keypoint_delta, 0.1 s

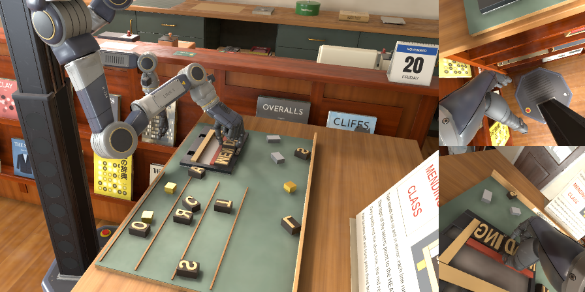R 49 592 1027, 3 100 -1, 96 -3 -27, 24, tips 15 20 124, 15 72 125, 6 45 63, -10 42 56, -22 42 51. L -249 655 1224, -53 82 -19, -84 -54 2, 96, tips 15 12 123, 21 -106 124, 4 -106 125, -13 -107 122, -28 -104 102. Base. Camera 645, 1 51 86, 100 -3 0

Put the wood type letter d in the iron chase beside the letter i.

R500505500515499496486500504t501510498i501490498m500499500r500500501l500500500 L500500500500500500500500500 B500500500
